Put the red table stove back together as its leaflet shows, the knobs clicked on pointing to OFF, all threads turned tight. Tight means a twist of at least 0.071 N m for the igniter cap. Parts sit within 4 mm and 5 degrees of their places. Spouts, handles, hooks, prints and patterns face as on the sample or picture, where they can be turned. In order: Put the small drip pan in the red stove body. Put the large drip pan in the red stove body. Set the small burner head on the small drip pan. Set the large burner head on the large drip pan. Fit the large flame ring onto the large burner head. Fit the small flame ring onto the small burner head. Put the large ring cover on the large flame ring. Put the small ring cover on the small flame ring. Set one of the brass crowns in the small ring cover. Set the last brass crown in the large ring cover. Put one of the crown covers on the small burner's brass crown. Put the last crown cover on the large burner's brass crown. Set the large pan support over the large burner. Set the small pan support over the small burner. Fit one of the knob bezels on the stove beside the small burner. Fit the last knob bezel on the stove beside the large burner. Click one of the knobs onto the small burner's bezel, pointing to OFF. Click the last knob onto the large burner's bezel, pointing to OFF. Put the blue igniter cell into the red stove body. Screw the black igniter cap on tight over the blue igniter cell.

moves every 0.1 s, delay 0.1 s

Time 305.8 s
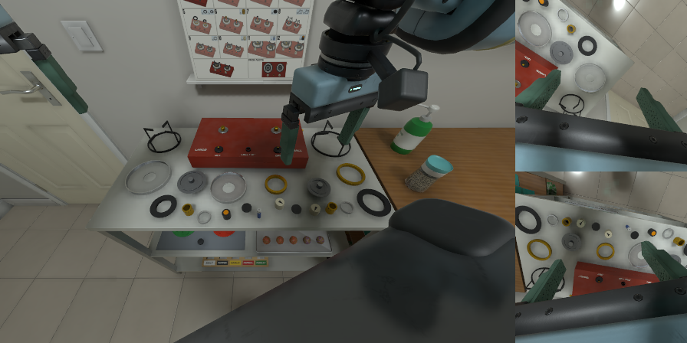C550 R525551307500600500409499458110e600511314 L417535306501600500409501458110e391499236 E476550

hold
B502501495
B508505483
B517509468
B525513453
B530516442
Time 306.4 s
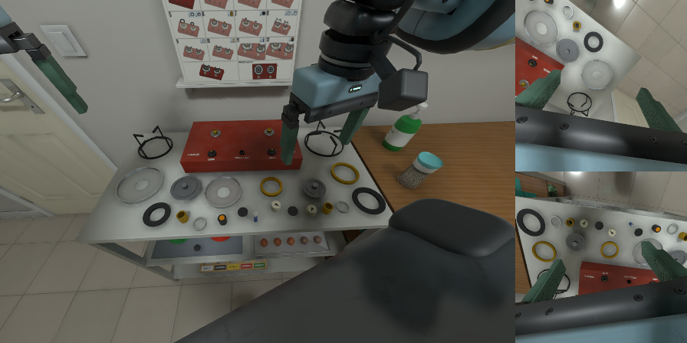C550 R525551307499600500409499458110e599511315 L417535306501600501409501458110e391500234 E476550

B534518434
B536518431
B535517434
B532516439
B526513448
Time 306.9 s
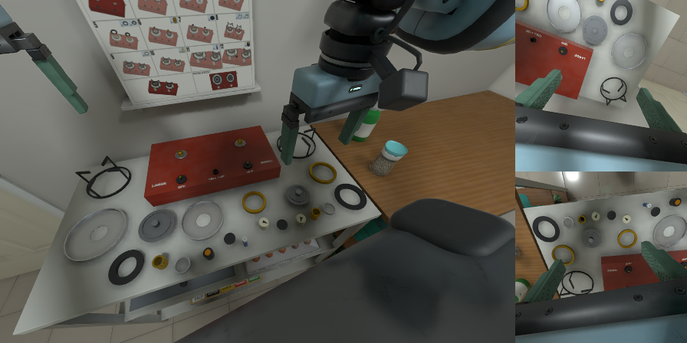C550 R525551307500600500409499458110e600511313 L417535306501600500409501458110e391499236 E476550

B519510462
B512506477
B504502492
hold
hold
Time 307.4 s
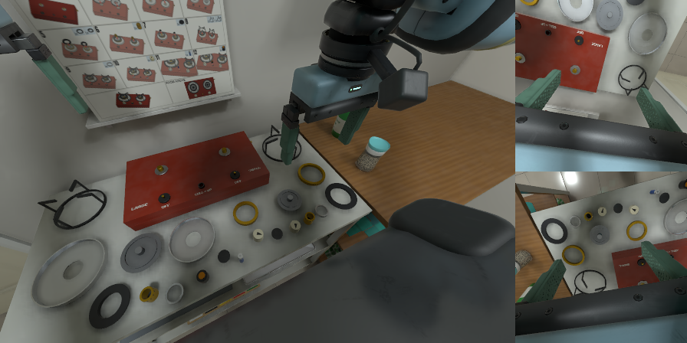C550 R525551307500600499409499458110e600511313 L417535306501600500409501458110e391499236 E476550

hold
hold
hold
hold
hold
E512493
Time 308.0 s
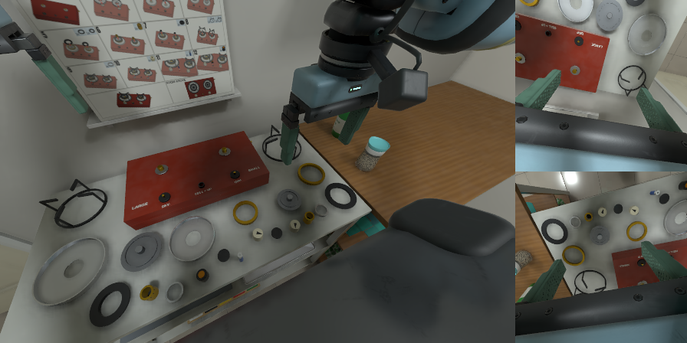C550 R525551307500600500409499458110e600511314 L417535306501600500409501458110e391499236 E476550

E538477
E567460
E584449
E580452
E554467
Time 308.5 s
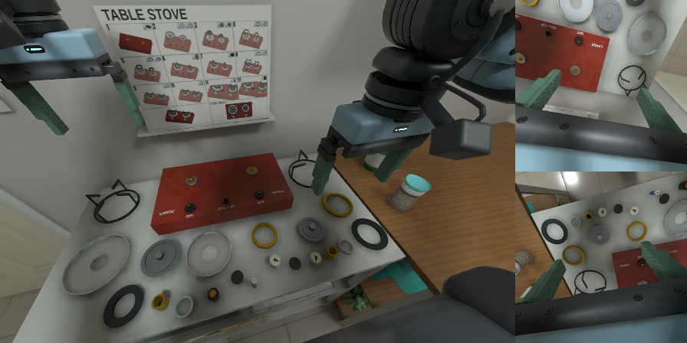C540 R545554295499600500401499484110e619514281 L440538324501600500401501484110e396503264 E492541

hold
hold
hold
hold
hold
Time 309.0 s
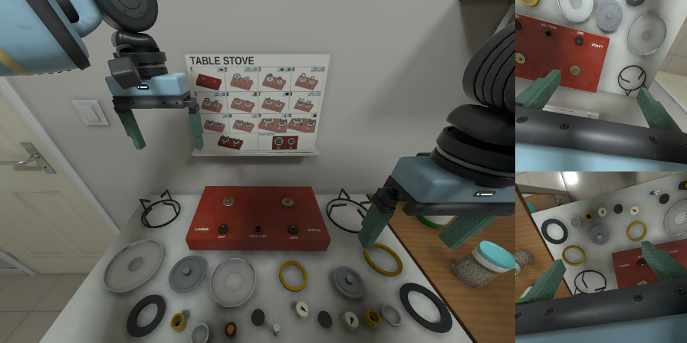C535 R554556287499600500400499498110e625516263 L454540330501600500400501498110e402504277 E500536

hold
R495505500500501500460 L498506498500501500460
R490510501500503500460 L496513496500501500460
R483516502500504500460 L492521493500502500460
R477522503500505500460 L490528491500503500460
R471528503500507500460 L488536488500504500460
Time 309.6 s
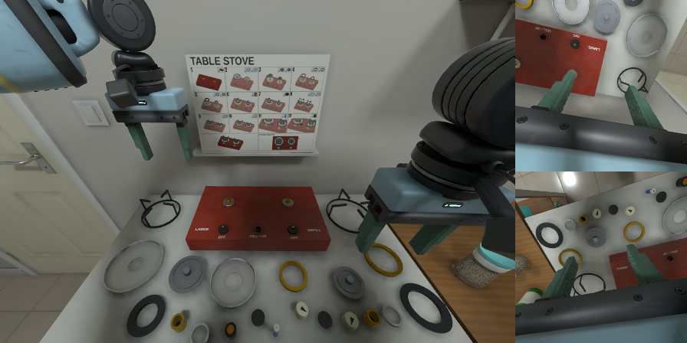C535 R548561288500600500400500503064e622516266 L452547328501600500400501501067e398507276 E500536

R467533504500509500464e474501525 L486542486500505500461e475517492
R464536504500510500500e470503526 L484545485500505499500e475517491
R463537504501510501500e467507527 L484547484500505499500
R462538504501509501500e465511527 L484548484500505500500
R463538504500509500500e463513526 L484547484500505500500
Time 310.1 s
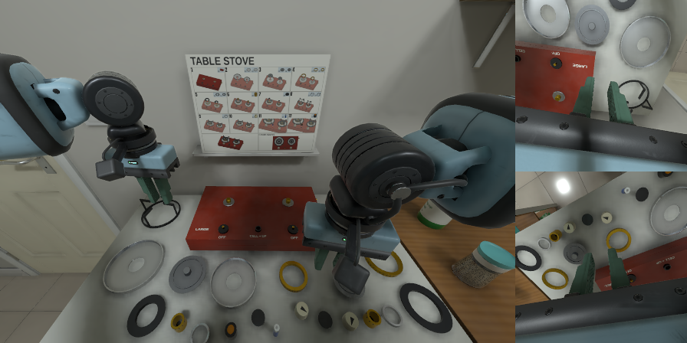C535 R529580290500600500402500520021e607518280 L444571320501600500400501510021e385517272 E500536

R463538504500510500500e460515524 L484548484500505500500
R463538505500510501500e462515520 L485548484500505500500
R463538504500510501500e461519518 L485548484500505500500
R464538504501510500500e461521516 L485548485500505500500
R467536504501509500500e464521512 L486544487500505500500e493511494
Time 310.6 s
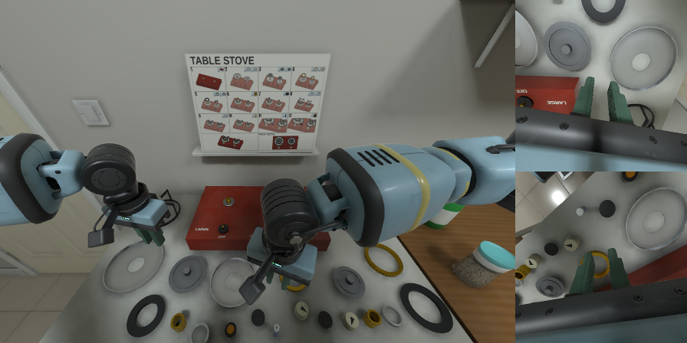C535 R508601292500600499408500539021e585527293 L435598311501600500402500519021e375529266 E500536

R471534503500508501500e468520508 L488540488500504500500e490519492
R480526502500506501500e478516505 L492530491500503499500e493519494
R488517502501504501500 L495521494500502499500
R495509501 L498510498
hold
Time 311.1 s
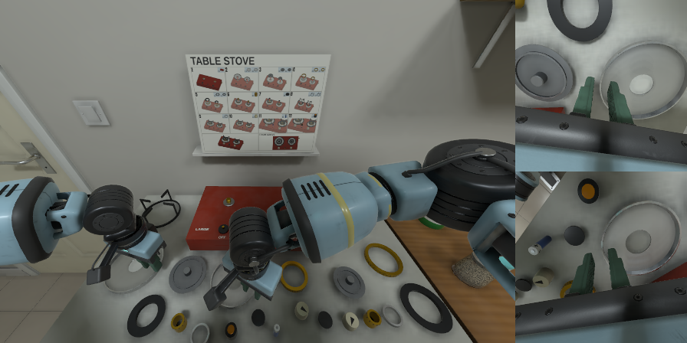C535 R497616294500600500413500549021e570536297 L431615307501600500403501525021e371538263 E500536

R500500500500500500500
hold
E500502
E500516
E500539
E500555
E500553
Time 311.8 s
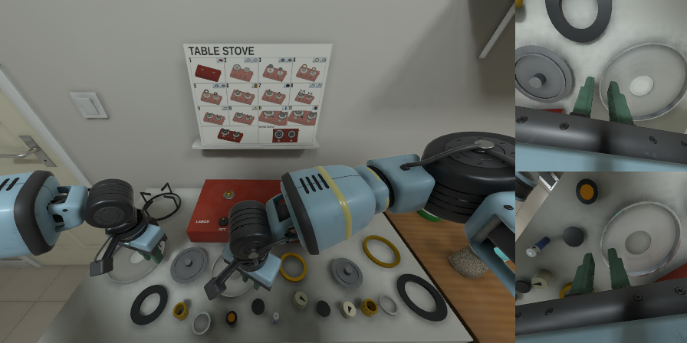C541 R497614295500600500413500549021e569535298 L430614308501600501403501525021e371536264 E500541

hold
hold
hold
hold
hold
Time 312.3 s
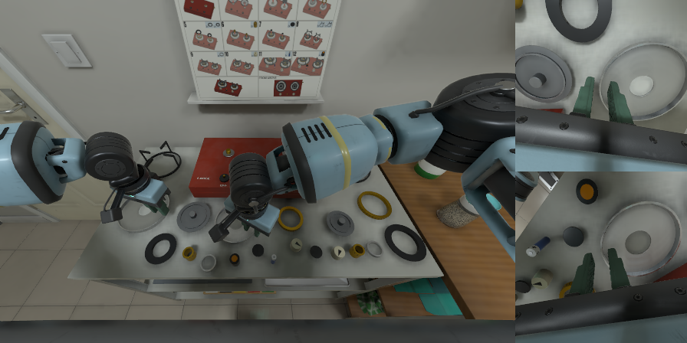C549 R497611297500600500413500549021e569532300 L430611310501600501403501525021e371533266 E500550

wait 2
R500505501
R501510503
R501511502
R501511501500500499500
R500509500
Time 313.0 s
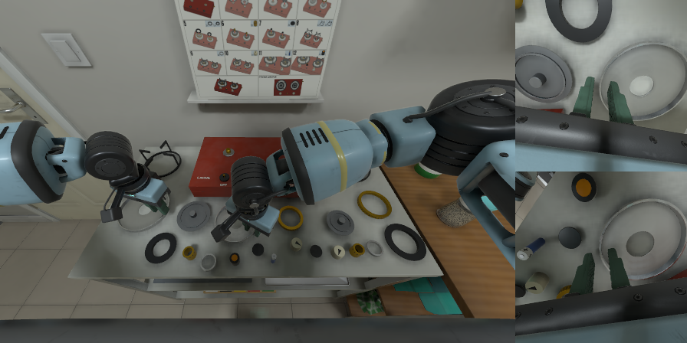C549 R497615298500600500413500549021e569534300 L430611310501600501403501525021e371533265 E500550

R500506500
hold
hold
hold
R500500500500500500479
hold
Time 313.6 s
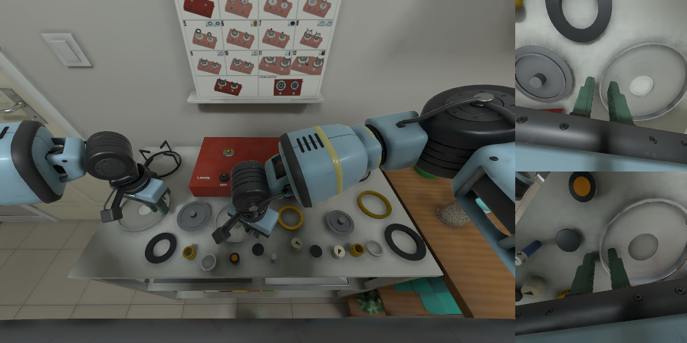C549 R497617298501600500413501549020e568536300 L430611310501600501403501525021e371533266 E500550

hold
hold
hold
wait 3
R500497500
R500491501
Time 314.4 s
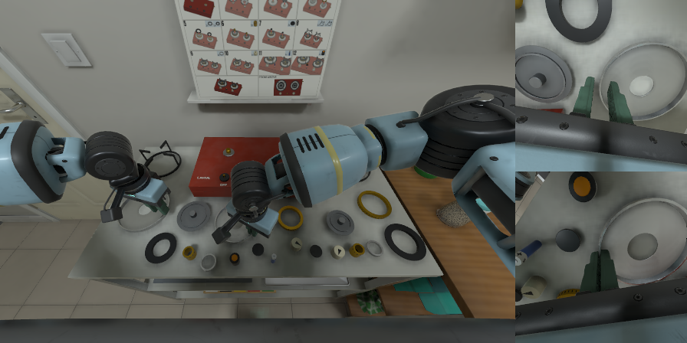C549 R497617298501600500413501549003e568535300 L430611310501600501403501525021e371533265 E500550

R500483501
R500475500
R500467500500502500500
R502460501500506500500
R507457504500510500500e512472494
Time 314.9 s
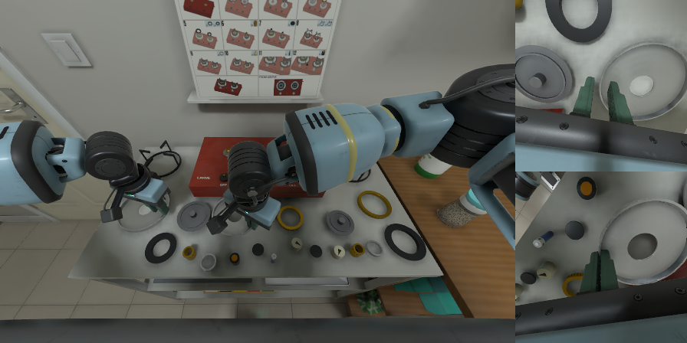C549 R497604298501600500414501551003e570530300 L430611310501600501403501525021e371533265 E500550

R514456508500513500500
R522461516500514500500
R528471526500515500500
R530485534500516500500
R530494540500516500500
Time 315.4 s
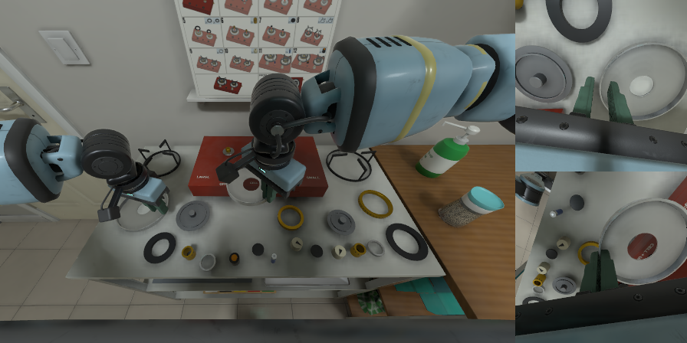C549 R510582309500600500433500574003e584517295 L430609309501600501403501525021e371533265 E500550

R528502542500515500500e515503497
R526507543501515500500
R523510544501515500500
R521515543500515499500
R519515541501514499500
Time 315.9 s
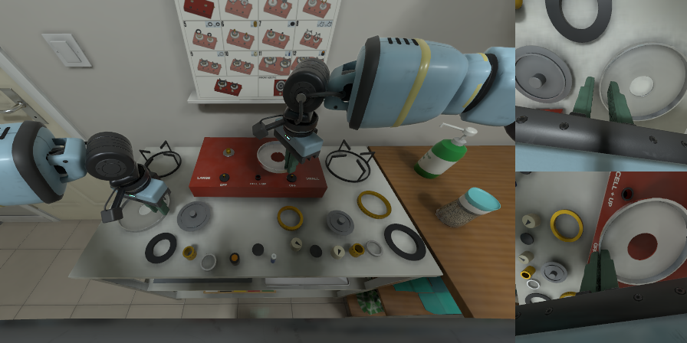C549 R523588333500600499457501590002e588523295 L430611310501600500403501525021e371533266 E500550

R515517537501513500500
R511516529501510500500
R506515517501507500500
R502511508501505500500
R501505503
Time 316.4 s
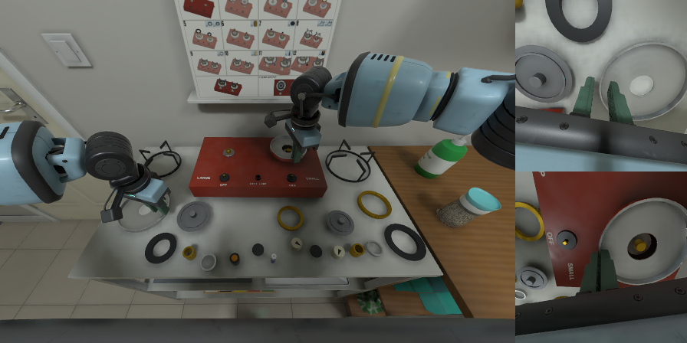C549 R529596346500600499473501596002e586528297 L430611310501600501403501525021e371533265 E500550

hold
hold
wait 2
R500501499
R500502498
R500502498501499500500
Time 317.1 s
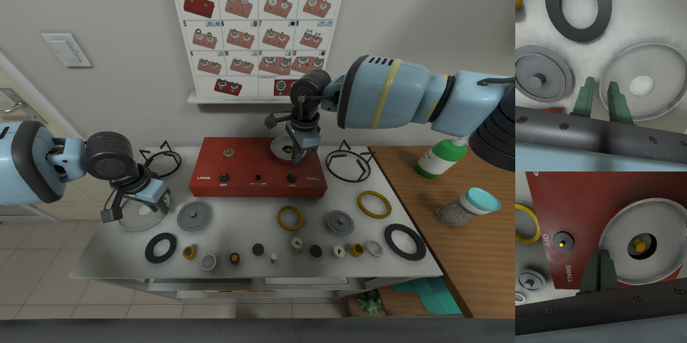C549 R529597346500600499474501597002e586529297 L430611310501600501403501525021e371533266 E500550

R501502499
R501503499
R500505499
R500505500
R499505500
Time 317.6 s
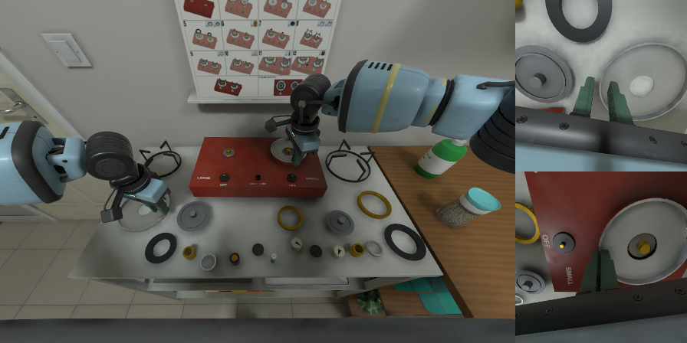C549 R529599345500600500473500596002e586530297 L430611310501600501403501525021e371533266 E500550

R499504500500500501500
R500503500
hold
hold
R500502500500500500512 L500504501500500501500
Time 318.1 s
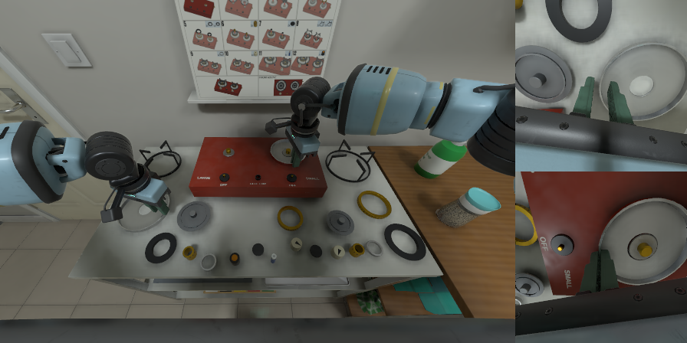C549 R529600345500600500473500596003e586531297 L430611310501600501403501525021e371533266 E500550

L500508502
L500510502
R500499500 L500510501
R500495500 L500509500
R500490500e500491499 L500507500
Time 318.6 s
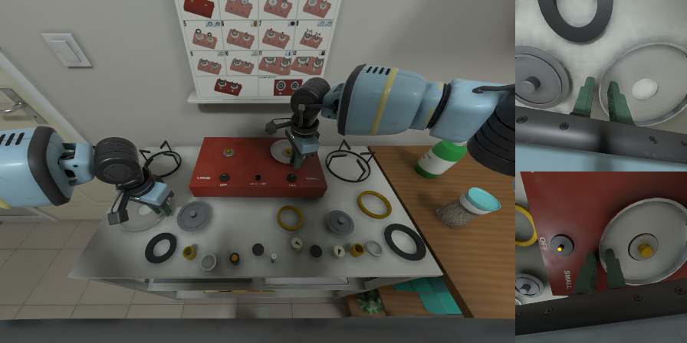C549 R529600345500600500473500596015e586531297 L430615310500600500403500525021e372535267 E500550

R500488500 L500505500
R500489500 L500503500
R500493501
R500498500 L500501500
hold
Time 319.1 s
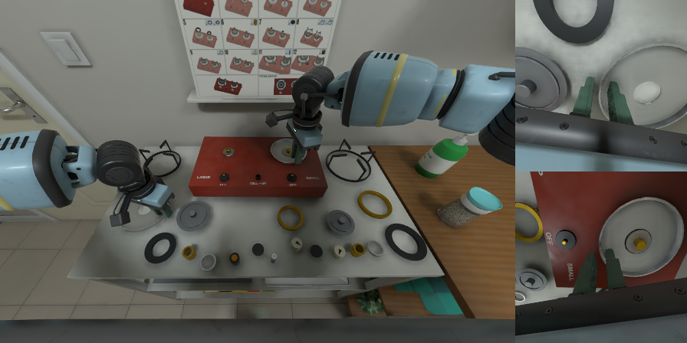C549 R529595345499600500473500596015e586527296 L430616310500600501403500525021e372536267 E500550

hold
R503497496500498498515 L500500500500500500479
R508495490501495497500
R513497483501492496500
R517500476501490495500
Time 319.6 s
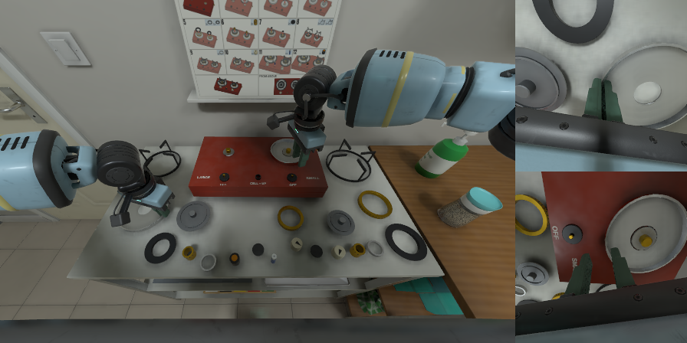C549 R531593342502600501468499595030e588526295 L430617310500600501403500525002e372536267 E500550

R521503470502487494500
R525504465503485493500 L500499500
R526506463504485493500 L500494500
R525508464504485493500e524492485 L501487501
R525509464504484493500 L504479503500503501500
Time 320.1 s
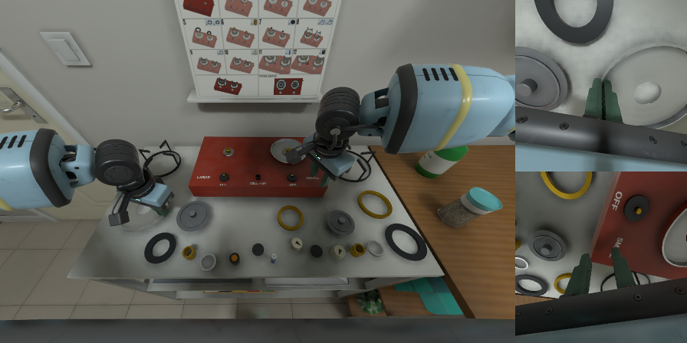C549 R544596324513599510445499584030e602522289 L430615310501600500403501525002e372536267 E500550

R525509464505484493500 L507472505500506501500
R523511465505485494500 L515469509500509500500
R521512469505486494500 L523468515500513500500e518484517
R516512477504489496500 L531470520500515501500e527482525
R510510486502492498500 L536474523500515501500e531486527
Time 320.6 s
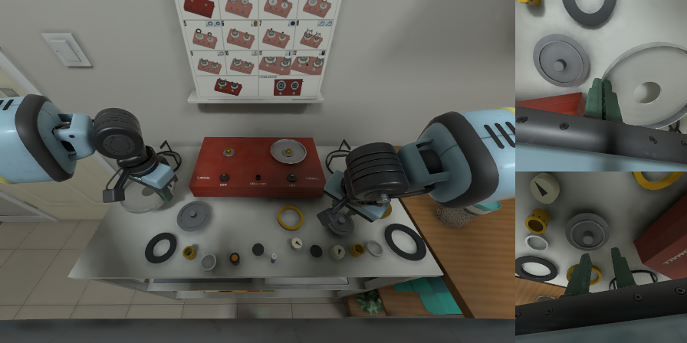C549 R557603306520595526423499563030e616523280 L441598317500600500410500544002e379528274 E500550

R504506494 L539480525500516500500e534490527
R501503498500499499500 L540485526500516500500e538493527
L541489527501515500500e541496526
L542493527501515500500e543498524
L543496527501516500500
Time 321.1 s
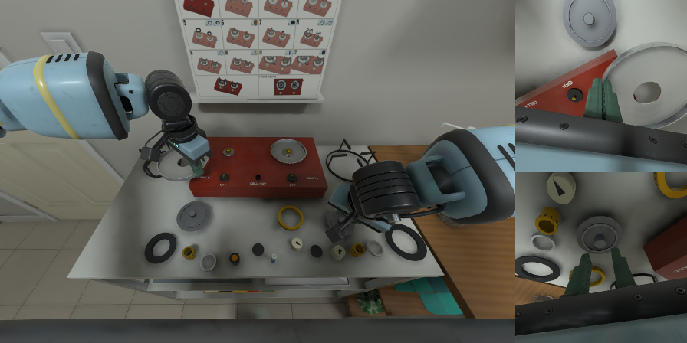C549 R558604304520594527420500560030e617523279 L460591330500600500425501566002e395524286 E500550

L542500526501516500500
L538506524501514500500
L532510521501512500500
L521513514501510500500
L511513508501506500500
